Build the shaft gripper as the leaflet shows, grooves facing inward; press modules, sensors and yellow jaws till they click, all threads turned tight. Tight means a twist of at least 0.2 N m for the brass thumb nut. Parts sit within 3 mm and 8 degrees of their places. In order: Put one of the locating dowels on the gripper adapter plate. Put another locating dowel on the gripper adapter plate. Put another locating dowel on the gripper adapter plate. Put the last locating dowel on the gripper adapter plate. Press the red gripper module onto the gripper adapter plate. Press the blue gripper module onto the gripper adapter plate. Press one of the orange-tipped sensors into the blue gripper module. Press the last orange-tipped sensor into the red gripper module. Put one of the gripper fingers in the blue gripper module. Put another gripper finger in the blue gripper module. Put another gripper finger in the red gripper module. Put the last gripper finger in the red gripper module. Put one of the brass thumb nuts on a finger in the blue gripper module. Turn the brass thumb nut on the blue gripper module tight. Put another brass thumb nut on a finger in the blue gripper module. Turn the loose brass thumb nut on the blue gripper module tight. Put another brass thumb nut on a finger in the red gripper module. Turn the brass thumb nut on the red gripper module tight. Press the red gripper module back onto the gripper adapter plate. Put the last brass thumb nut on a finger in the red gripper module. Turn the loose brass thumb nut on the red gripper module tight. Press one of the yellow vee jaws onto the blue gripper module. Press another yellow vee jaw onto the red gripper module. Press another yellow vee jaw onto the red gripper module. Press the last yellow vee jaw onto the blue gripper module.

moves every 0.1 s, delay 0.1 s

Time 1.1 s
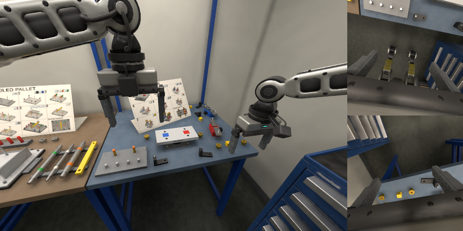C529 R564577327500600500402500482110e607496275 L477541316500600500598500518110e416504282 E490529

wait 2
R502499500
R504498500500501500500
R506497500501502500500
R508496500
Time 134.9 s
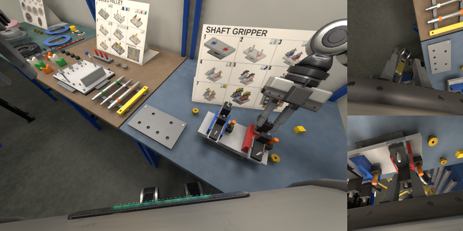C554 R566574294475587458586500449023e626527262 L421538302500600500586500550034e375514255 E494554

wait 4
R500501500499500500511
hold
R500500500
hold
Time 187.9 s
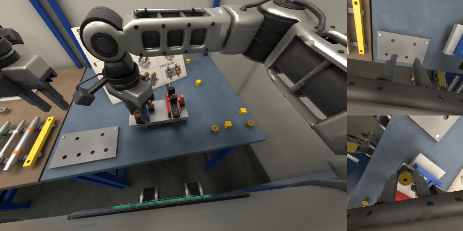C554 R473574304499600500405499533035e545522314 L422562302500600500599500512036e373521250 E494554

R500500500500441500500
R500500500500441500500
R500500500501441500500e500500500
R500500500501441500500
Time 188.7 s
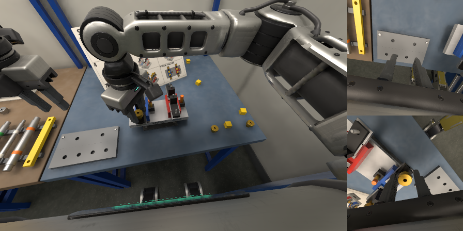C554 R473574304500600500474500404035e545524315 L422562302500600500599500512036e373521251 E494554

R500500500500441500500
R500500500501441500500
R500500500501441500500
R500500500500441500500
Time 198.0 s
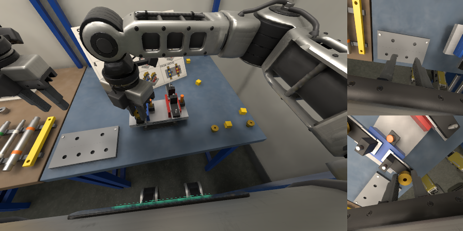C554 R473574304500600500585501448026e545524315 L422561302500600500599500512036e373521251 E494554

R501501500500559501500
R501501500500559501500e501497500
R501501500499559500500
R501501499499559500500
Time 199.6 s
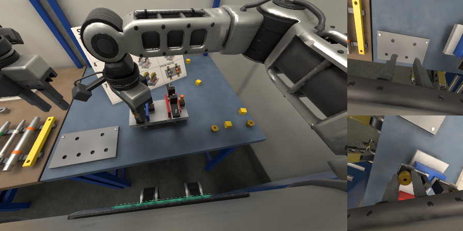C554 R473574304500600501433499574027e545522314 L422562302500600500599500512036e373521250 E494554

hold
R500499500500500501500
hold
R500500500
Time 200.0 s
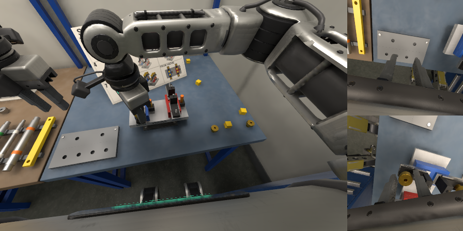C554 R473575304499600500437499578035e545522315 L422562302500600500599500512036e373521251 E494554

hold
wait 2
R500500500500476500500
R500500500500452500500e500500500
R500500500500442500500
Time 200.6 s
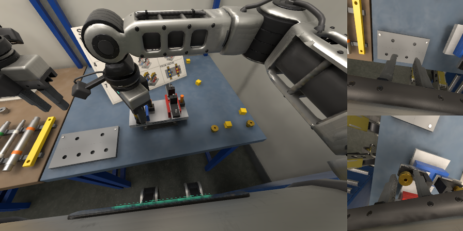C554 R473575304499600500427499569035e545522315 L422562302500600500599500512036e373521251 E494554

R500500500501441500500
R500500500501441500500
R500500500501441500500e500500500
R500500500500441499500
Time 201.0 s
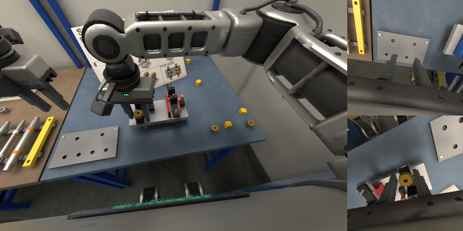C554 R473575304499600501402499478035e545523315 L422562302500600500599500512036e373521251 E494554

R500500500500441499500
R499500500500441500500
R500500500501442500500
R500500500501442500500e501498500
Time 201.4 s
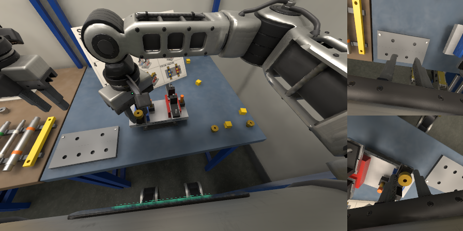C554 R473575304499600500445500417035e545524315 L422562302500600500599500512036e373521251 E494554

R500500500500441500500
R500500500500441499500
R500500500501441499500
R500500500501441500500
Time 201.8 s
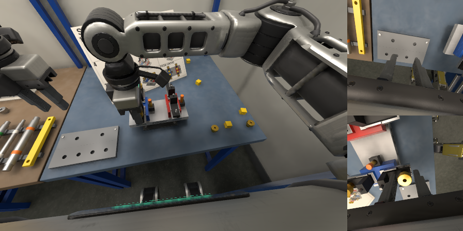C554 R473574304500600500538500408035e545524315 L422561302500600500599500512036e373521251 E494554

R500500500500441500500e500500500
R500500500500441500500
R500500500500441500500
R500500500500442500500
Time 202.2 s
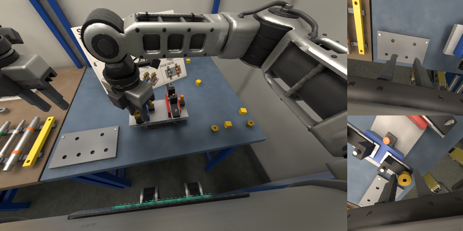C554 R473575304500600500592501460035e545525315 L422561302500600500599500512036e373521251 E494554

R500500501501442500500e501497500
R500500500501441500500
R500500500500441500500
R500500500500441500500
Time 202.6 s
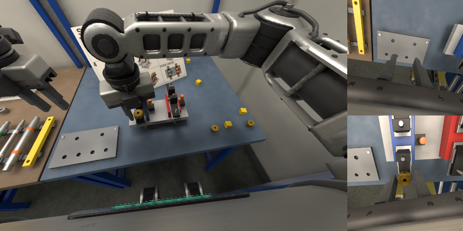C554 R473574304500600501590500544035e545525315 L422561302500600500599500512036e373521251 E494554

R500500500501444500500
R500500500501459500500
R500500500500476500465
R500500500500489500500
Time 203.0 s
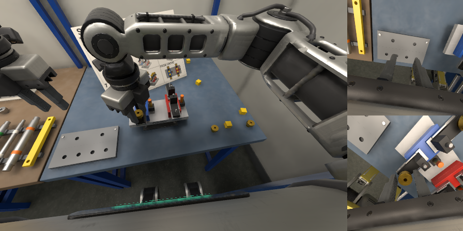C554 R473574304499600501534500594035e545526315 L422561302500600500599500512036e373521251 E494554

hold
hold
hold
hold
R500500499500524500500e500497500
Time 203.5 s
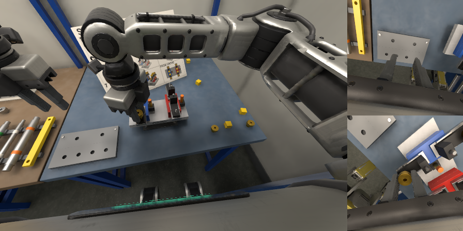C554 R473574304499600501524500597026e545526315 L422561302500600500599500512036e373521251 E494554

R500500499499549500500
R500500500499558500500
R500500500499558500500e501498500
R500500500499559500500
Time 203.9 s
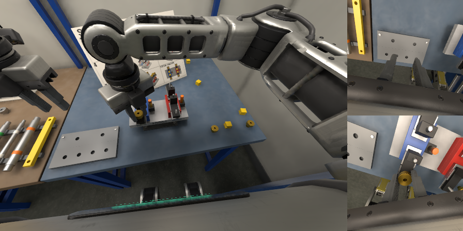C554 R473575304500600501585500552026e545525315 L422562302500600500599500512036e373521251 E494554

R500500500499559501500
R500500500500559501500
R500500500500559501500
R500500500500559500500e501496500
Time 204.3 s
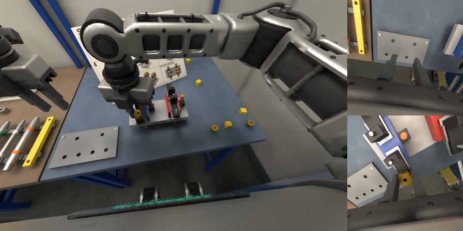C554 R473575304500600501598500478026e545525315 L422561302500600500599500512036e373521250 E494554

R500500500500559501500
R501500500500559501500
R501500500499559501500
R501500500499559500500
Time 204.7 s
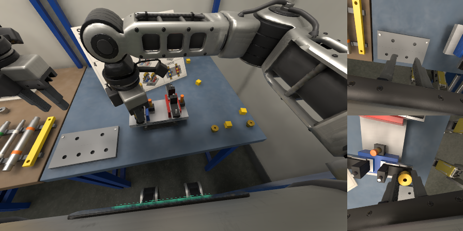C554 R473575304500600501546501411026e545524315 L422561302500600500599500512036e373521250 E494554

R501500500500559500500e500497500
R501500499500559500500
R501500499499559500500
R501500499499558500500e501498500
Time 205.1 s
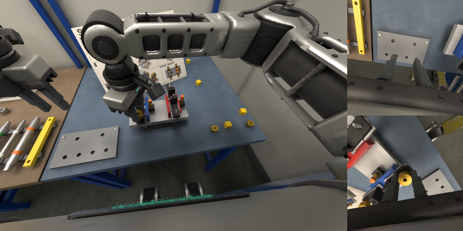C554 R473575304500600501461500408026e545524315 L422562302500600500599500512036e373521250 E494554

R501500499499558500500
R501500499499559500500
R501501499499559501500
R501501499499559501500e501497500
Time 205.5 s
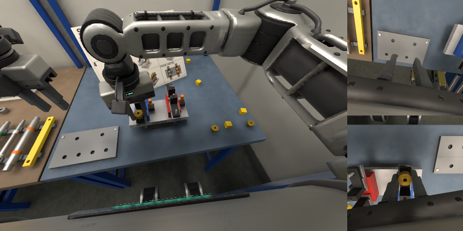C554 R473575304500600501404500471026e545523314 L422562302500600500599500512036e373521250 E494554

R500500499499559501500
R500500499500559500500
R500500499500556501500
R500500499500541501500
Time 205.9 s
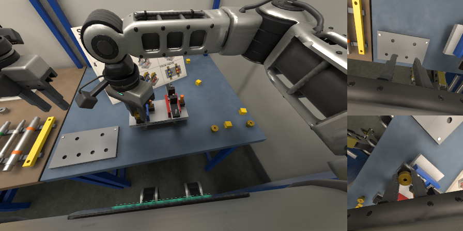C554 R473575304500600501416500554026e545522314 L422562302500600500599500512036e373521250 E494554

R500500499500524500510
R500500499500511500509
hold
R500500500500500501500
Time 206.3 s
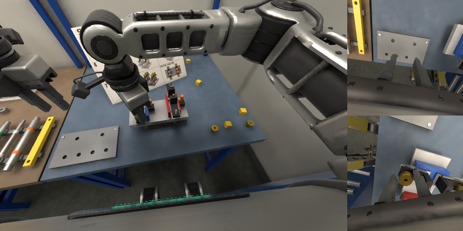C554 R473575304500600501438500578035e545522314 L422562302500600500599500512036e373521251 E494554

hold
hold
R500500501500476500500e501498500
R500500501500451500500
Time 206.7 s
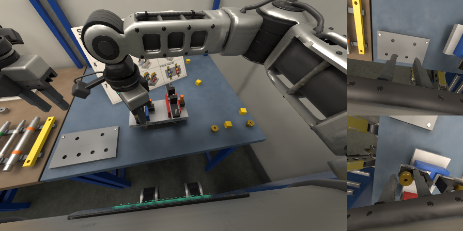C554 R473575304499600500428499569035e545522315 L422562302500600500599500512036e373521251 E494554

R500500500500442500500
R500500500500442500500
R500500500501441500500
R500500500501441500500e500500500
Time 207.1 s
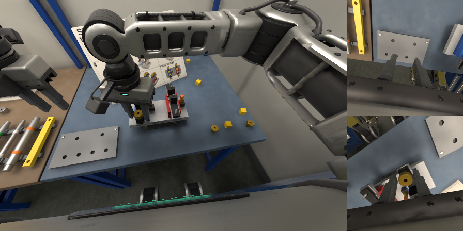C554 R473575304499600500400499501035e545523315 L422562302500600500599500512036e373521251 E494554

R500501500501441499500
R500501500500441499500
R500500499500441500500
R500499500500442500500e501499500
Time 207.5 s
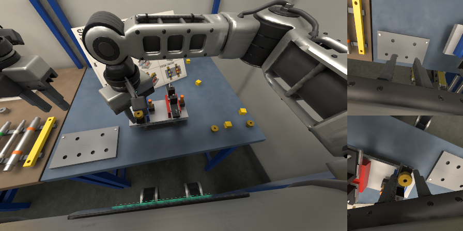C554 R473575304500600500436500423035e545524315 L422562302500600500599500512036e373521250 E494554

R500500500501442500500
R500500500501441500500
R500500500500441499500
R500500500500441499500
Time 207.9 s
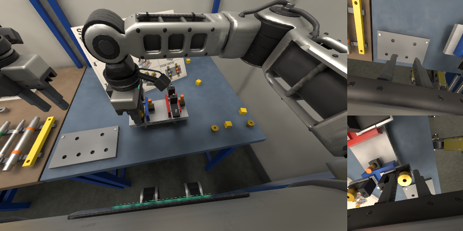C554 R473575304499600500517500401035e545524315 L422561302500600500599500512036e373521251 E494554

R500500500500441500500e500500500
R500500500501441500500
R500500500501442500500
R500500500500441500500
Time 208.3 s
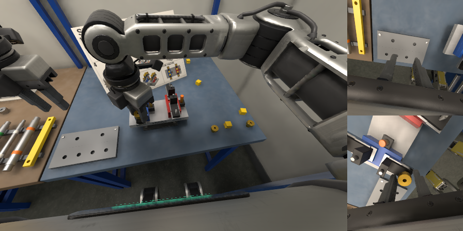C554 R473575304500600501591500459035e545525315 L422562302500600500599500512036e373521251 E494554

R500500500500441500500e501498500
R500500500500442500500
R500500500501442500500
R500500500500441500500
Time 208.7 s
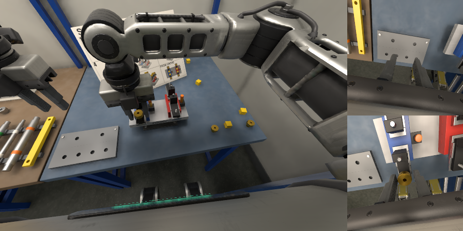C554 R473575304500600500594500534035e545525315 L422561302500600500599500512036e373521251 E494554

R500500500500441500500
R500500500500444500500e500499500
R500500500501459500500
R500500500501476500465
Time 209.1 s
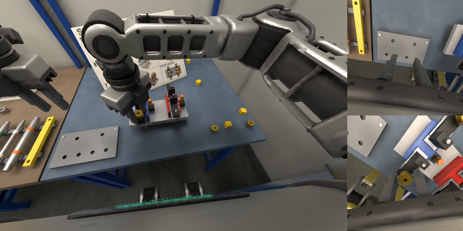C554 R473575304500600500539500592035e545526315 L422562302500600500599500512036e373521251 E494554

R500500500500489500500
hold
hold
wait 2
R500500500499523500500
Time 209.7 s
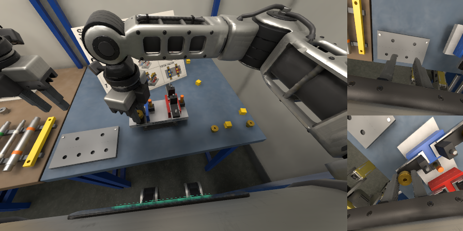C554 R474575304500600501525499597026e545526315 L422562302500600500599500512036e373521250 E494554

R500500500499545500500
R500500500499554501500
R500500500499555501500e501499500
R500500500499556500500
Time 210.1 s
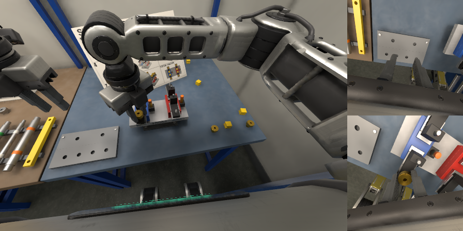C554 R474575304500600501570500571026e545526315 L422562302500600500599500512036e373521251 E494554

R500500500500555500500
R500500500500555500500e501497500
R500500500500555500500
R500500500500555501500
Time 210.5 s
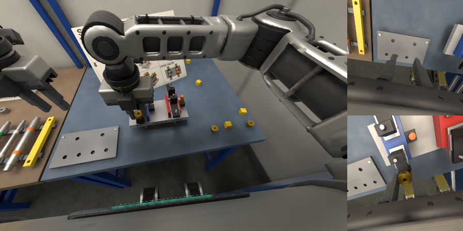C554 R473575304500600501599500487026e545525315 L422562302500600500599500512036e373521251 E494554

R501500500500555501500
R501500500500556501500
R501500500499556500500e501498500
R501500500499555500500
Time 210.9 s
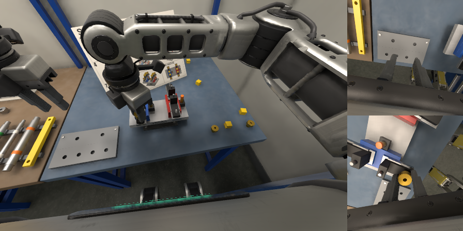C554 R473575304500600501566501425026e545525315 L422562302500600500599500512036e373521250 E494554

R501500500500555500500
R501500500500555500500
R501500499500555500500
R501500499500555500500e501496500
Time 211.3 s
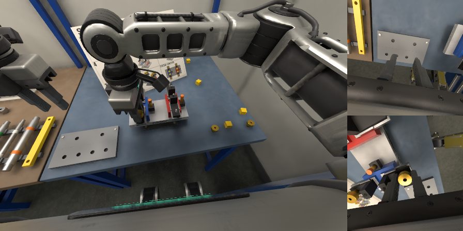C554 R473575304500600501490501400026e545524315 L422561302500600500599500512036e373521251 E494554

R501501499500555501500
R501501499499555501500
R501501499499555500500
R501501499499555500500
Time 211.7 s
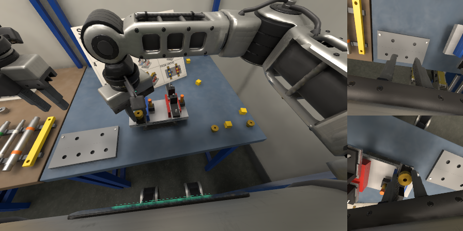C554 R473575305499600501421500439026e545524315 L422561302500600500599500512036e373521251 E494554

R501501499499554500500e501497500
R501501498499550501500
R500501499500543501500
R500500500500533500500
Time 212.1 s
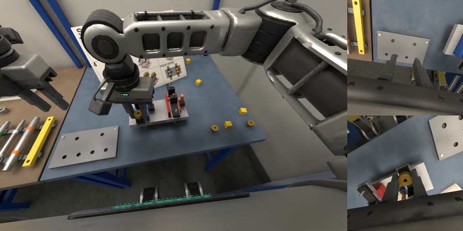C554 R473575304499600500402499520026e545523315 L422561302500600500599500512036e373521251 E494554

R501500501500524500500
R501500501500514500500
hold
hold
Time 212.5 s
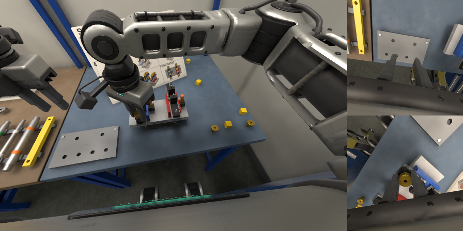C554 R473575304499600500411499546026e545523315 L422561302500600500599500512036e373521251 E494554

R500500500500500500500
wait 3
R500500500500500500510
R501500501
R501500501500501500500
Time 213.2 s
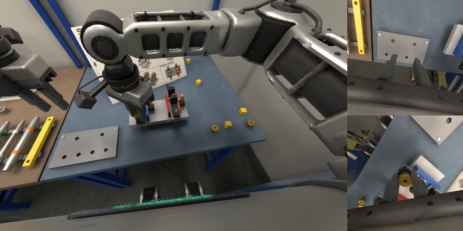C554 R473575304499600500411499547036e545523315 L422561302500600500599500512036e373521251 E494554

hold
hold
hold
R500500500500500500464
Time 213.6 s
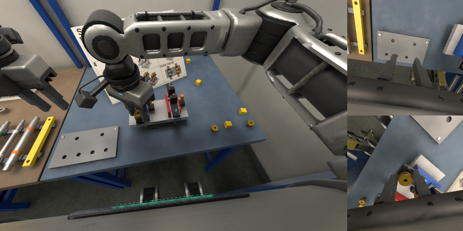C554 R473575304499600500412499547036e545523315 L422561302500600500599500512036e373521251 E494554

hold
hold
hold
R501500500500503500500
R501500500500511500500
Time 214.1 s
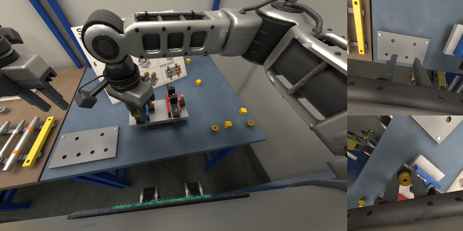C554 R473575304499600500412499548026e545523315 L422561302500600500599500512036e373521251 E494554

R501500500500519500500
R501500500500522500500
R501500500500518500500
R501500500500510500500
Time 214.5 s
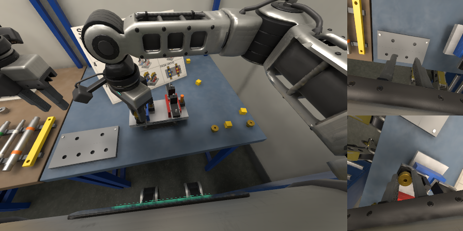C554 R473575304499600501426499567027e545523315 L422561302500600500599500512036e373521251 E494554

hold
hold
R501500500500501500510
hold
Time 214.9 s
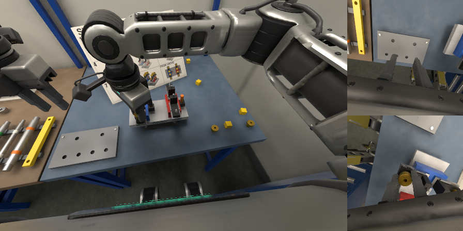C554 R473575304499600501430499571034e545523315 L422561302500600500599500512036e373521251 E494554

hold
hold
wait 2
R500500500500481500500
R500500500500462500500
